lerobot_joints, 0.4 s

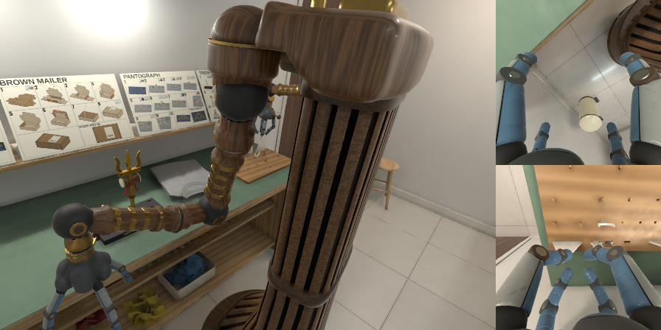R joints 86 76 -98 76 79 -75 -43, 576 -766 170, 8 0 -100, 81 58 7, 39, tips 0 -29 179, 29 0 179, 0 29 179, -29 0 179. L joints -46 21 114 123 -20 -113 12, 305 547 68, 0 0 -100, 0 -100 0, 195, tips 0 110 179, 110 0 179, 0 -110 179, -110 0 179. Torso joints 471. Base. Camera -283 774 791, 47 -76 -45, -82 -56 10
{"right_j1.pos": 85.6, "right_j2.pos": 76.3, "right_j3.pos": -97.5, "right_j4.pos": 76.0, "right_j5.pos": 78.8, "right_j6.pos": -74.8, "right_j7.pos": -43.2, "right_grip.pos": 20, "right_thumb_x.pos": 0.0, "right_thumb_y.pos": -29.4, "right_thumb_z.pos": 178.7, "right_index_x.pos": 29.1, "right_index_y.pos": -0.2, "right_index_z.pos": 178.7, "right_middle_x.pos": -0.1, "right_middle_y.pos": 29.1, "right_middle_z.pos": 179.1, "right_ring_x.pos": -29.0, "right_ring_y.pos": 0.0, "right_ring_z.pos": 178.8, "left_j1.pos": -45.7, "left_j2.pos": 20.6, "left_j3.pos": 113.9, "left_j4.pos": 123.1, "left_j5.pos": -20.5, "left_j6.pos": -113.0, "left_j7.pos": 12.1, "left_grip.pos": 100, "left_thumb_x.pos": 0.0, "left_thumb_y.pos": 109.7, "left_thumb_z.pos": 178.9, "left_index_x.pos": 109.8, "left_index_y.pos": 0.0, "left_index_z.pos": 178.8, "left_middle_x.pos": 0.0, "left_middle_y.pos": -109.8, "left_middle_z.pos": 178.8, "left_ring_x.pos": -109.8, "left_ring_y.pos": 0.0, "left_ring_z.pos": 178.8, "t1.pos": 471.0, "forward.pos": 0.0, "left.pos": 0.0, "turn_left.pos": 0.0}

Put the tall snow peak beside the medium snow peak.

{"right_j1.pos": 81.8, "right_j2.pos": 73.6, "right_j3.pos": -97.5, "right_j4.pos": 64.8, "right_j5.pos": 78.5, "right_j6.pos": -71.3, "right_j7.pos": -50.0, "right_grip.pos": 20, "right_thumb_x.pos": 0.0, "right_thumb_y.pos": -29.6, "right_thumb_z.pos": 178.7, "right_index_x.pos": 29.1, "right_index_y.pos": -0.2, "right_index_z.pos": 178.6, "right_middle_x.pos": -0.1, "right_middle_y.pos": 29.0, "right_middle_z.pos": 179.1, "right_ring_x.pos": -29.1, "right_ring_y.pos": 0.0, "right_ring_z.pos": 178.7, "left_j1.pos": -45.6, "left_j2.pos": 20.6, "left_j3.pos": 113.8, "left_j4.pos": 123.1, "left_j5.pos": -20.4, "left_j6.pos": -113.1, "left_j7.pos": 12.1, "left_grip.pos": 100, "left_thumb_x.pos": 0.0, "left_thumb_y.pos": 109.7, "left_thumb_z.pos": 178.9, "left_index_x.pos": 109.8, "left_index_y.pos": 0.0, "left_index_z.pos": 178.8, "left_middle_x.pos": 0.0, "left_middle_y.pos": -109.8, "left_middle_z.pos": 178.8, "left_ring_x.pos": -109.8, "left_ring_y.pos": 0.0, "left_ring_z.pos": 178.8, "t1.pos": 470.8, "forward.pos": 0.0, "left.pos": -0.1, "turn_left.pos": 0.0}
